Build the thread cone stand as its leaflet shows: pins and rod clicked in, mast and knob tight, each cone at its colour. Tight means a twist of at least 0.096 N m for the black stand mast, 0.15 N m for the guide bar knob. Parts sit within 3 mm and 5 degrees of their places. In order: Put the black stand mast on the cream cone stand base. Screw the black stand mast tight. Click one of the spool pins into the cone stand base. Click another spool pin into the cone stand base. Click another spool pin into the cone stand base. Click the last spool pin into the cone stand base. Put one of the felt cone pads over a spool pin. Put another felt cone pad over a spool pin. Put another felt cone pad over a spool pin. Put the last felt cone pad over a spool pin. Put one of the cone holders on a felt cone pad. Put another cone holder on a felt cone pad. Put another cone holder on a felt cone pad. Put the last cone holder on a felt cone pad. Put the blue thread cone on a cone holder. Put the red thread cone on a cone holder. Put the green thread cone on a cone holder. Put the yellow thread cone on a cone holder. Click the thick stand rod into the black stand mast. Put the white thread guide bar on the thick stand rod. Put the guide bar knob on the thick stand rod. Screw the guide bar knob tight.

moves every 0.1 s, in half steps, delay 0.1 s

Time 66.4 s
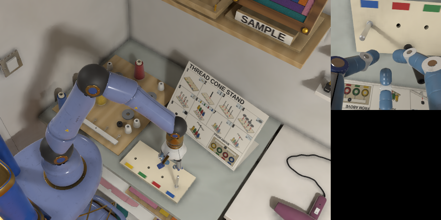C554 R523817421501600502455499589023t500481647i517510647m483510647e459701426

R447484593
R448486593
R448488593
R448490595
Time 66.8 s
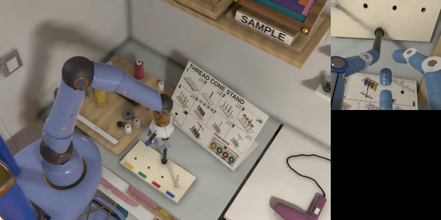C554 R511813442501600501455499589023t500481647i517510647m483510647e449698429

R448492595
R448492595
R447492593e479502530
R447494593e482504534
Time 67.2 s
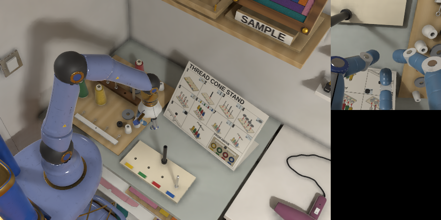C554 R499811465501600501455499589023t500481647i517510647m483510647e443697433

R447496597499500502500
R448496595
R448496595
R447498593
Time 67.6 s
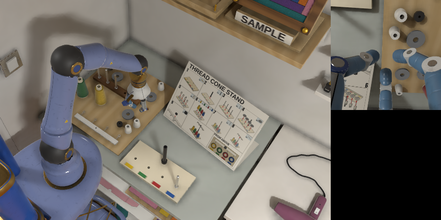C554 R487809485500600500455500589023t500481647i517510647m483510647e440698441

R447500593502500501500
R448500595
R448502595
R448504593
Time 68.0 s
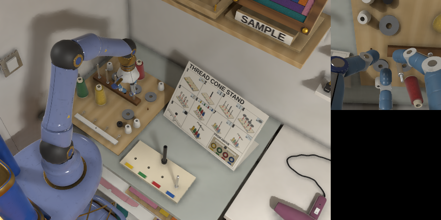C554 R476809506500600500455500589023t500481647i517510647m483510647e437702450

R448506593
R449508592502500501500
R451512586
R458514576
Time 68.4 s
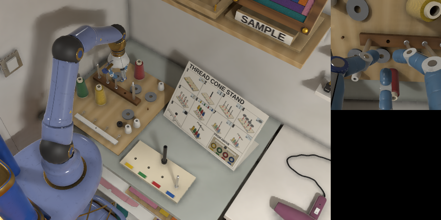C554 R465811526500600500455500589023t500481647i517510647m483510647e435709462

R471518555502500501500
R482520534
R492512514
hold
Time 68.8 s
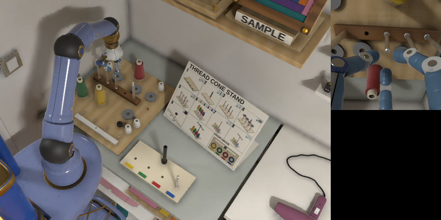C554 R458814539500600499455500589023t500481647i517510647m483510647e434716470

hold
hold
R504516502
R506534502
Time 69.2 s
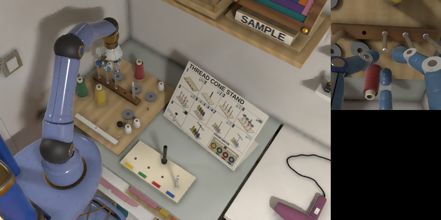C554 R457815539500600500455500589023t500481647i517510647m483510647e434716470

R505554504e498524521
R501564503
R500560500
R501550498
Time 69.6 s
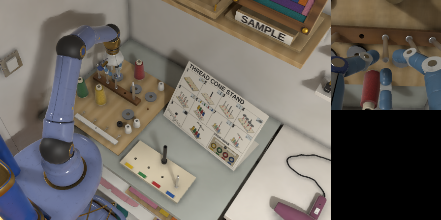C554 R458826540499600500455500589023t500481647i517510647m483510647e434721475

R501536498
R500524500
R500514500
hold
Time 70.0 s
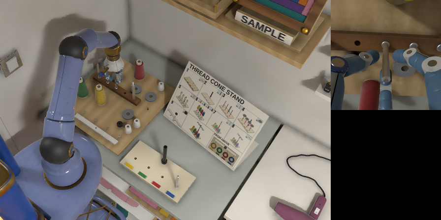C554 R458834540500600500455500589023t500481647i517510647m483510647e435724478

hold
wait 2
Rt500503500i497498500m502499500
Rt500506500i495497500m504498500
R500500500m504497500
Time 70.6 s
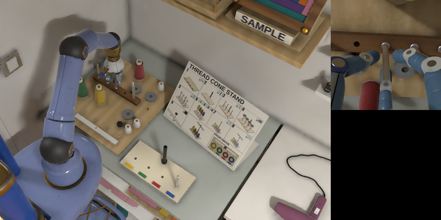C554 R458835540500600500455500589020t500483647i516509647m484509647e435725478

Rt500506500i495497500m505497500
Rt500506500i495497500m505497500
Rt500506500i495497500m505497500
Rt500502500m503499500
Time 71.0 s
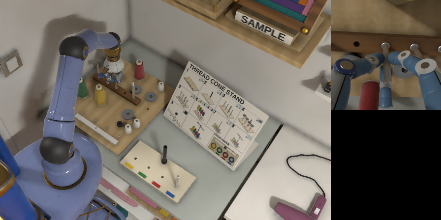C554 R458835540500600500455500589008t500490647i510506647m489506647e435725478

Rt500506496i492495495m508496495
Rt500511493i485492490m515492490
Rt500516490i480489485m520489486
Ri481490486m519489487
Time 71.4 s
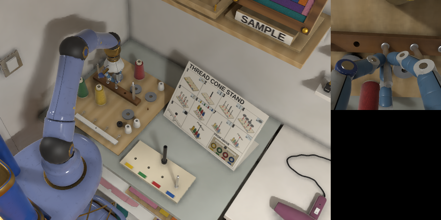C554 R458835540500600500455500589004t500491646i509505647m490506646e435725478

Rt500514492i481490487
hold
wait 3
R500496500
R500484500
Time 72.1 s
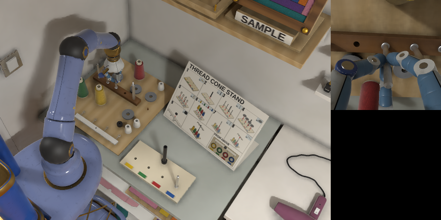C554 R458835540500600500455500589004t500492646i509504646m490506646e435725478

R501470498
R505462489
R511460474500502500500
R521462448
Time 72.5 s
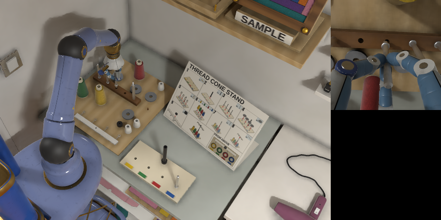C554 R459828538500600501455499590004t500492646i509504646m490506646e435722475

R531464424
R537468409498502499500
R540472404i481491487
R540476402
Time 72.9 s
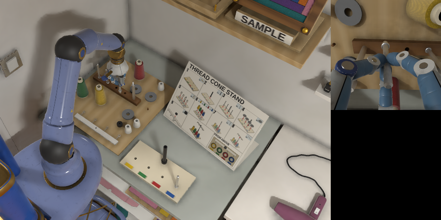C554 R466821522500600501457499590004t500492646i509504646m490506646e436711464

R543478401
R543480401498502499500
R543482401
R545484402
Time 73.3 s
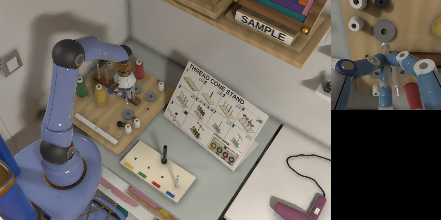C554 R474816500500600501458499591004t500492646i509504646m490506646e438702450

R548486401497502501500
R548490401
R547492402
R547492402498502499500t500513493i480492488
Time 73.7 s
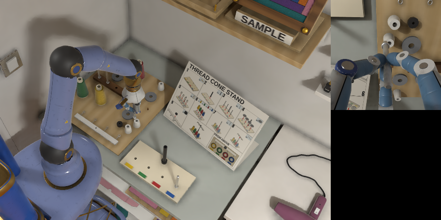C554 R484814479500600501459499591004t500492646i509504646m490506646e439698438

R549496403
R549500401
R550502404
R550506404498502499500
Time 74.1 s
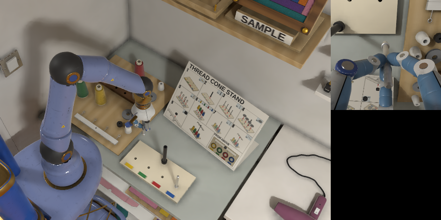C554 R495813458500600501460499591004t500492646i509505646m490506646e441696430

R550512404
R550520406498502499500e532508500
R548528410
R544540421
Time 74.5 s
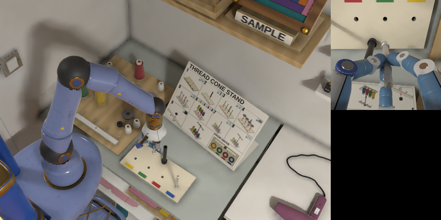C554 R505817437499600501461499592004t500492646i509505646m490506646e447697428

R538550434498502499500
R526550457
R514544477
R504530491
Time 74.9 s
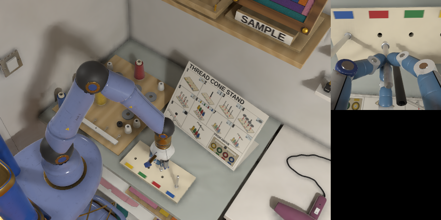C554 R512827425499600500461499592004t500492646i509505646m490506646e459702428

R501518498
R500508500
hold
hold
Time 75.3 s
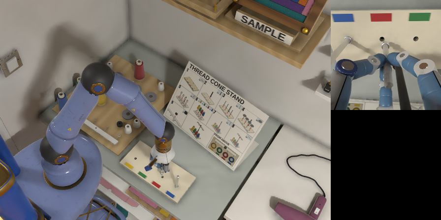C554 R513830424500600500461500592004t500492646i509505646m490506646e463704429

R500500500
R502502496503500499500
R503504493506500500500
R504504491507500503500
R504504491507500503500
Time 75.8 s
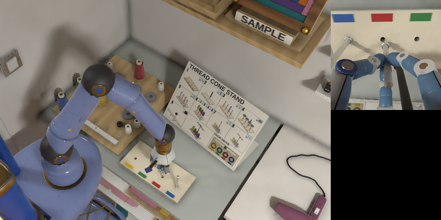C554 R513831423499600503462497592004t500492646i509505646m490506646e464704427

R503506493
R503506493
R502508496
R501510498
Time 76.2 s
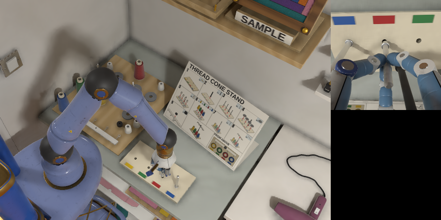C554 R514832422498600505462494592004t500492646i509505646m490506646e466705425

R500510500
R500510500
R500510500t500512493i480492487m520489486
R500510500
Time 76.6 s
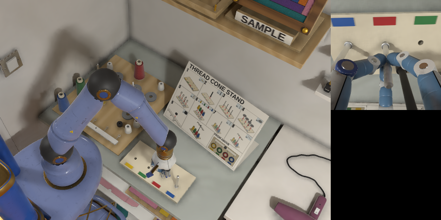C554 R514835422498600505462494592004t500492646i509505646m490506646e467706425

R499512502
R500512500
R500512500
R500514500
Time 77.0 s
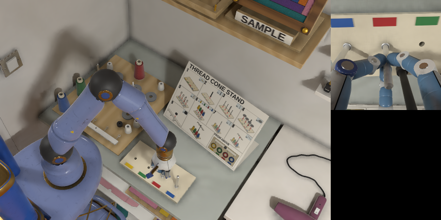C554 R514836422499600505462494592003t500492646i509505646m490506646e469707425

R500518500
R500518500
R500518500
R500500500t500513493i482489488m518490489
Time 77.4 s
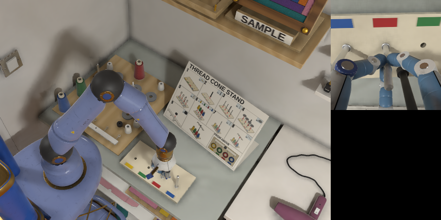C554 R514838422499600506462494592003t500493645i508505646m490506646e470707425

hold
hold
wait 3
R500500500500496500500t500507496i489494494m511494494
R500500500500492500500t500501500i499499500m501499500
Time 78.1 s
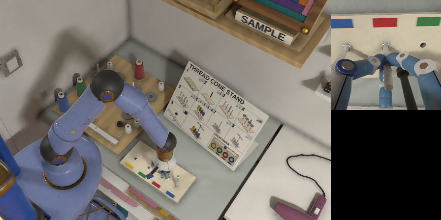C554 R514837422498600505462494592003t500493645i508505646m489505646e470707425

R500500500500492500500t500499500i501500500m499500500
Rt500499500i501501500m499501500
R499500502500498500500t500498499i502501499m499501499
R499494502500498500500t500497499m498501499
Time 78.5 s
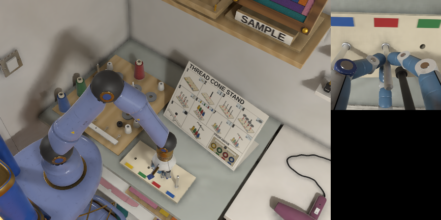C554 R514837422498600505458494590007t500491646i510506646m487506647e470707424

R498478499t500491500i506503500m494504500
R498458499t500491501i506503501m495504501
R500440500t500494501m498502501
R499430502
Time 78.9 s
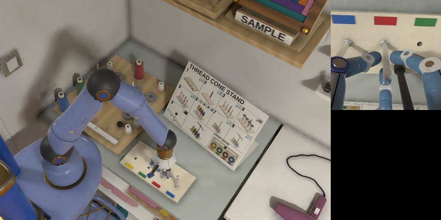C554 R514833422498600505457494590019t500483646i515508646m483509646e466705424

R491436516i501501500m501500500
R479448535
R467460560
R456466579497498501500
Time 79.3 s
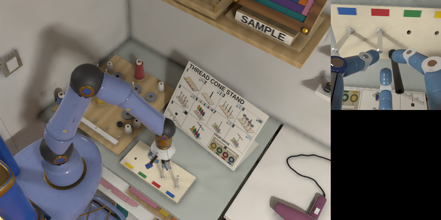C554 R511819426499600505457494590023t500481646i517509647m483510647e455699423

R450474590
R449480592
R449484592
R449486592500500500500
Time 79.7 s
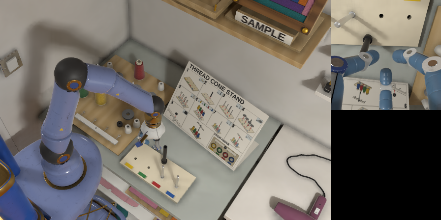C554 R501813444499600504456496590023t500481646i517510646m483510647e445695425

R449488592
R448490593
R450492594502498501500
R450492594
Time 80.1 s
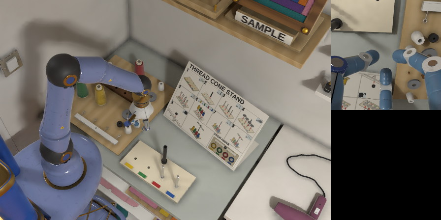C554 R492811461499600503456497590023t500481646i517510647m483510647e439695428

R448494593500500500500
R448496593
R450498594500498500500
R451498592
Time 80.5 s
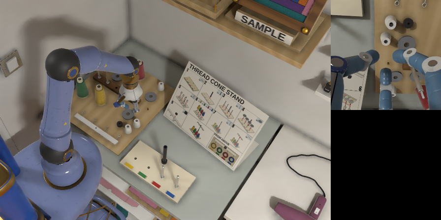C554 R479809484500600502456498590023t500481646i517510646m483510647e438696435

R450498594
R451500592e491520553
R451502592
R450502594500498500500
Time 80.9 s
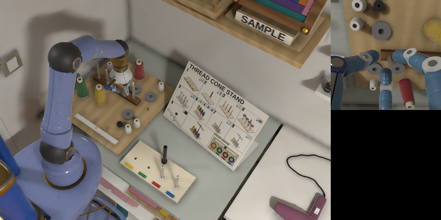C554 R469809504500600501455499589023t500481646i517510646m483510647e437700445

R453502593
R451506592
R451508592
R454510591500500500500
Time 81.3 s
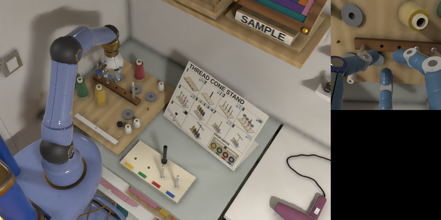C554 R460810522500600500454500589023t500481646i517510646m483510647e435706458

R459514585
R462516575
R473518554
R484520533
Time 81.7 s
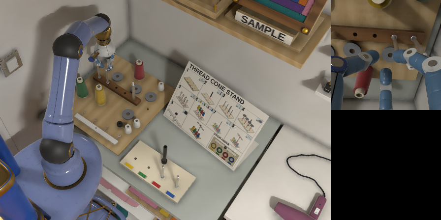C554 R449813543500600499454501589023t500481646i517510646m483510647e432717471

R494512515
hold
hold
hold
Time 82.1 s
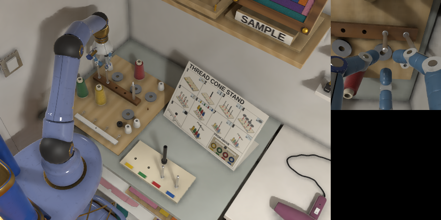C554 R447815548500600500454500589023t500481646i517510646m483510647e432720475

R500500500
R500508500
R503524499
R503544499499498502500
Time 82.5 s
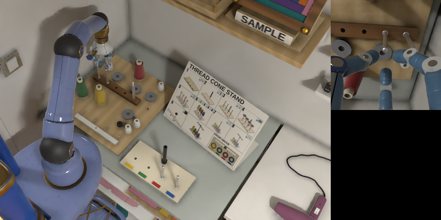C554 R447816548500600500454500589023t500481646i517510646m483510647e432720475

R502560501
R500562500500500500500
R500552500
R500538500
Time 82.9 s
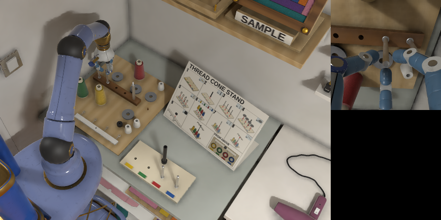C554 R447828548500600500453500589023t500481646i517510646m483510647e433725478

R500528500
R500518500
hold
hold
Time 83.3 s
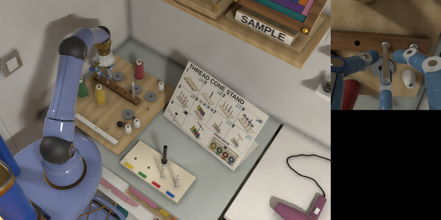C554 R447834548500600500454500589023t500481646i517510646m483510647e434728480

R500500500
hold
Rt500504500i496498500m505497500
hold
Rt500504500i496498500m505497500
Rt500504500i496497500m505497499
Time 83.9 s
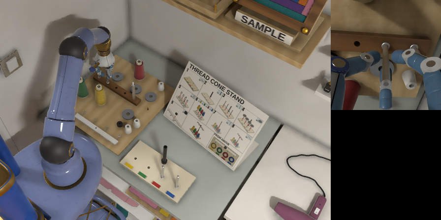C554 R447835548500600500454500589017t500484646i514508647m486508647e434728481

Rt500504500i496497500m505497499
Rt500504500i496497500m505497500
Rt500505500i495498500m504498500
Rt500504498i493496496m506496496
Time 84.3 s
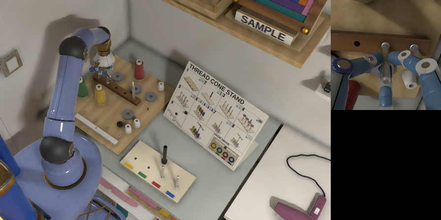C554 R447835548500600500454500589008t500487647i511506647m490506647e434728481

Rt500510494i486492490m513492490
Rt500514491i481489486m519489486
Ri483490488m518491488
hold
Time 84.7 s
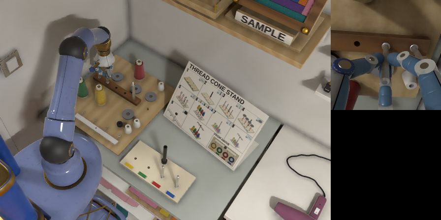C554 R447835548500600500454500589004t500489646i509505646m492504646e434728481

hold
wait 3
R500492500
R500476500
R503464493
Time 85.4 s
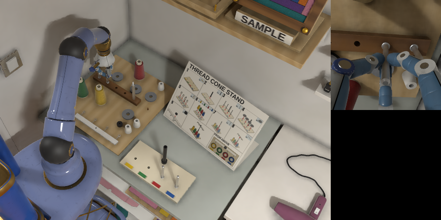C554 R447834548500600500454500589004t500489646i509505646m492504646e434728480

R508460482
R516464461
R531470435500502500500e503450456
R540476413
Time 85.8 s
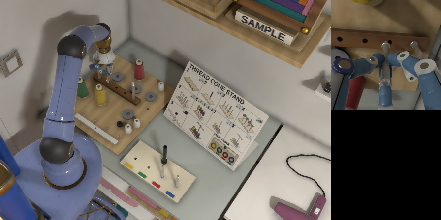C554 R449826544500600500453500589004t500489646i509505646m492504646e434721475

R543482405498502499500
R544488404
R547492402497502501500
R548494401i484489489m518491488
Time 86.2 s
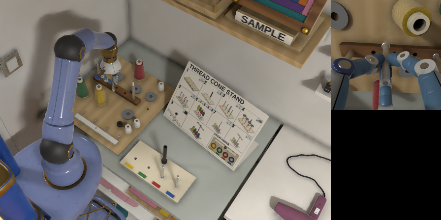C554 R458822524500600501455499589004t500489646i509505646m492504646e436710463

R546496400498502499500
R546498400498502499500
R548498401
R548500401498502499500
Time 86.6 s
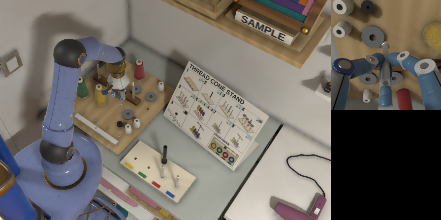C554 R468822502500600501456499590004t500489646i509505646m492504646e439703450

R545502402
R545502402497502501500
R547504402
R546506400498502499500
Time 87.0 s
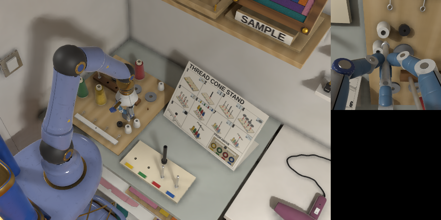C554 R477822481500600501457499590004t500489646i509505646m492504646e442699440

R546506400
R545508402498502499500
R547510402
R544512404498502499500
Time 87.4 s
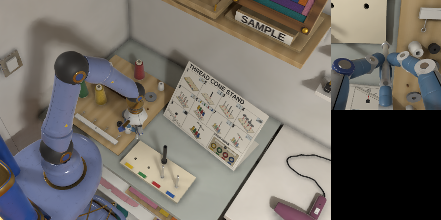C554 R487823459499600501458499591004t500489646i509505646m492504646e445697432

R542516409
R536518424498502499500
R526518443
R517516464498502499500
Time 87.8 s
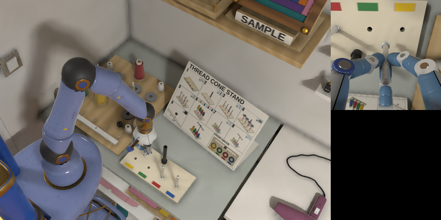C554 R495826442499600501459499591004t500489646i509505646m492504646e451698427

R510514480
R503510493
hold
R500500500
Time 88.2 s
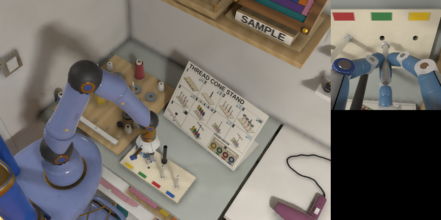C554 R498830435499600500460499592004t500489646i509505646m492504646e454699426

hold
hold
R501500498
R502502496
R504506495497500501500
